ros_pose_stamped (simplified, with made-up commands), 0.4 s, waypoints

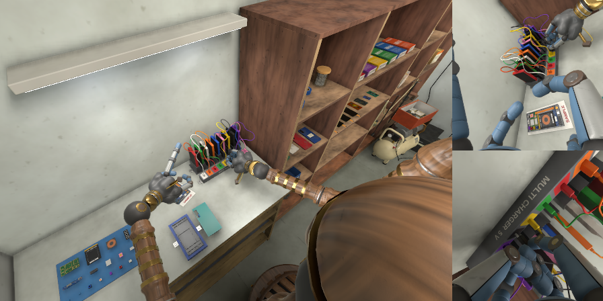R 792 -114 68, 89 -1 -47, 46 -6 88, 0, tips 0 33 116, 10 5 176, 0 -8 151, -10 5 177. L 719 221 258, 52 -75 -42, -82 -57 0, 30, tips 0 25 163, 146 0 157, 0 -25 162, -144 0 160. Base. Camera 138 368 1020, 55 -38 -74, -59 -81 -3
right_pose: {position: {x: 0.7917, y: -0.1136, z: 0.0684}, orientation: {x: 0.624, y: 0.585, z: 0.374, w: 0.358}}
right_gripper: {position: 0.0000}
right_thumb: {thumb_x: 0.0000, thumb_y: 0.0328, thumb_z: 0.1165}
right_index: {index_x: 0.0095, index_y: 0.0045, index_z: 0.1763}
right_middle: {middle_x: 0.0004, middle_y: -0.0078, middle_z: 0.1514}
right_ring: {ring_x: -0.0098, ring_y: 0.0046, ring_z: 0.1765}
left_pose: {position: {x: 0.7190, y: 0.2214, z: 0.2584}, orientation: {x: 0.747, y: -0.388, z: 0.478, w: 0.251}}
left_gripper: {position: 0.0297}
left_thumb: {thumb_x: 0.0000, thumb_y: 0.0247, thumb_z: 0.1627}
left_index: {index_x: 0.1459, index_y: 0.0001, index_z: 0.1575}
left_middle: {middle_x: 0.0001, middle_y: -0.0245, middle_z: 0.1625}
left_ring: {ring_x: -0.1437, ring_y: -0.0002, ring_z: 0.1596}
base: {forward: 0.0000, left: 0.0000, turn_left: 0.000}

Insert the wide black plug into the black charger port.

right_pose: {position: {x: 0.7917, y: -0.1135, z: 0.0810}, orientation: {x: 0.625, y: 0.586, z: 0.372, w: 0.357}}
right_thumb: {thumb_x: 0.0000, thumb_y: 0.0347, thumb_z: 0.1217}
right_index: {index_x: -0.0094, index_y: 0.0007, index_z: 0.1645}
right_middle: {middle_x: 0.0001, middle_y: -0.0203, middle_z: 0.1403}
right_ring: {ring_x: 0.0111, ring_y: 0.0014, ring_z: 0.1626}
left_pose: {position: {x: 0.7189, y: 0.2220, z: 0.2591}, orientation: {x: 0.747, y: -0.388, z: 0.478, w: 0.251}}
left_gripper: {position: 0.0292}
left_thumb: {thumb_x: 0.0000, thumb_y: 0.0249, thumb_z: 0.1627}
left_index: {index_x: 0.1462, index_y: 0.0001, index_z: 0.1571}
left_middle: {middle_x: 0.0005, middle_y: -0.0246, middle_z: 0.1619}
left_ring: {ring_x: -0.1470, ring_y: -0.0002, ring_z: 0.1565}
base: {forward: 0.0009, left: -0.0003, turn_left: 0.001}
